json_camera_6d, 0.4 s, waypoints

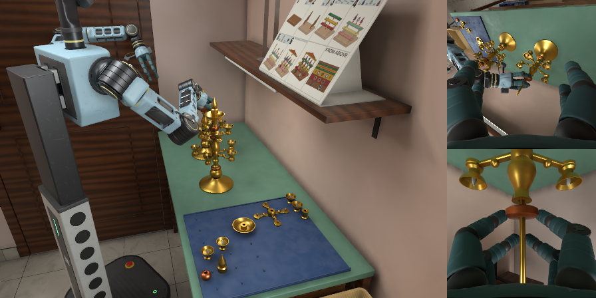R -91 -215 1564, 28 21 94, -94 -15 32, 35, tips 19 -25 131, 19 26 131, -19 10 127, -19 -10 127. L -350 -366 1527, 42 91 -2, -7 5 100, 112, tips 19 66 131, 19 -66 131, -19 -66 131, -19 66 131. Base. Camera 782, -1 -89 -45
{"right": {"position": [-0.091, -0.215, 1.564], "rotation": [-0.206, 0.966, -0.156, -0.937, -0.149, 0.316], "gripper": 0.035, "thumb": [0.019, -0.025, 0.131], "index": [0.019, 0.026, 0.131], "middle": [-0.019, 0.010, 0.127], "ring": [-0.019, -0.010, 0.127]}, "left": {"position": [-0.350, -0.366, 1.527], "rotation": [-0.907, 0.412, -0.084, -0.069, 0.052, 0.996], "gripper": 0.112, "thumb": [0.019, 0.066, 0.131], "index": [0.019, -0.066, 0.131], "middle": [-0.019, -0.066, 0.131], "ring": [-0.019, 0.066, 0.131]}, "base": [0.000, 0.000, 0.000]}

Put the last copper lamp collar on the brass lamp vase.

{"right": {"position": [-0.091, -0.207, 1.569], "rotation": [-0.205, 0.966, -0.157, -0.937, -0.148, 0.316], "gripper": 0.020, "thumb": [0.019, -0.016, 0.129], "index": [0.020, 0.009, 0.126], "middle": [-0.019, 0.011, 0.127], "ring": [-0.019, -0.011, 0.127]}, "left": {"position": [-0.350, -0.366, 1.527], "rotation": [-0.907, 0.412, -0.084, -0.069, 0.051, 0.996], "gripper": 0.112, "thumb": [0.019, 0.066, 0.131], "index": [0.019, -0.066, 0.131], "middle": [-0.019, -0.066, 0.131], "ring": [-0.019, 0.066, 0.131]}, "base": [0.000, 0.000, 0.000]}
